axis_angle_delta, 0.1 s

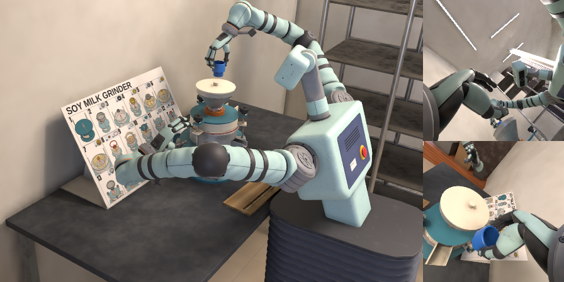R 572 -97 387, 0 -1 -100, 43 90 0, 41, tips 13 9 105, 20 63 105, 5 62 105. L 429 317 318, -24 -96 -16, 18 11 -98, 47, tips 13 -9 104, 18 -68 105, 4 -69 105. Base. Camera -294 1413 978, 44 -77 -46, -85 -52 5

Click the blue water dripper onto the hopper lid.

right position: -2.2 4.5 2.7; rotation: 0.16 -0.02 0.99 4.1; gripper: 2.5; thumb: 0.1 2.5 -0.5; index: -0.2 -1.4 -0.3; middle: 0.0 -1.2 -0.4
left position: 0.0 0.0 0.0; gripper: 4.7; thumb: 0.0 0.0 0.0; index: 0.0 0.0 0.0; middle: 0.0 0.0 0.0
base: 0.0 0.0 0.0
